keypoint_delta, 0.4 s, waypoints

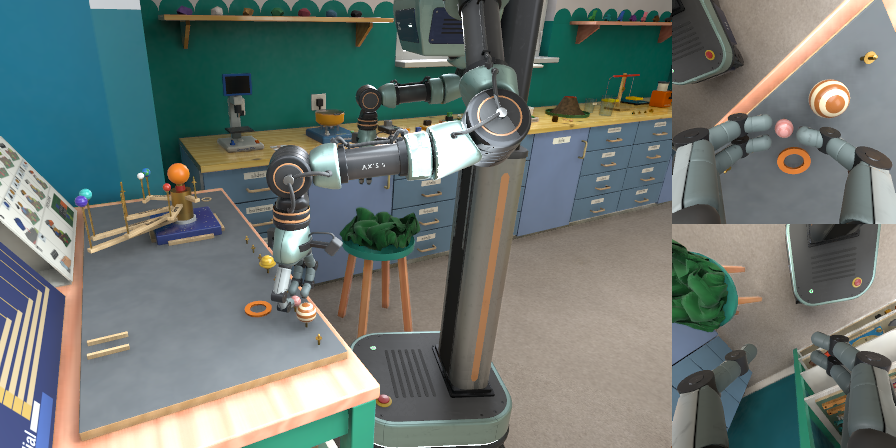R 95 430 1406, 0 100 3, -7 3 -100, 60, tips 0 -39 146, 12 38 146, -12 38 146. L -69 442 696, 0 100 0, -32 0 -95, 24, tips 0 21 129, 12 -20 131, -12 -20 130. Base. Camera 477, 0 39 92, 100 -1 0

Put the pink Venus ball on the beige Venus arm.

R500500500500500505500500496t500500500i500501500m500501500 L499503500503501506498501492t500494500i500505500m500505500 B500500500
